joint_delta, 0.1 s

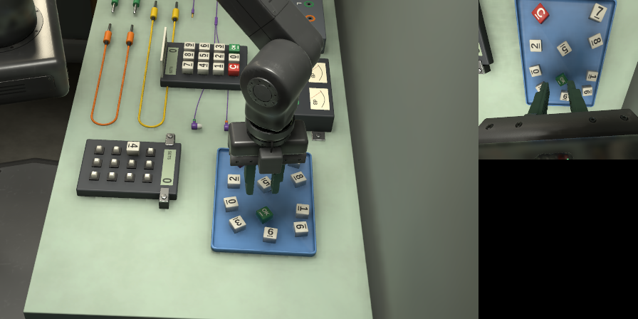R joints 44 56 71 0 53 55, 437 -456 75, 0 1 -100, 99 -16 0, 29. Torso joints 498. Camera 167 -1155 954, 21 64 -74, 97 -26 5

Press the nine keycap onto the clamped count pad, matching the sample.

R498549409495538497500
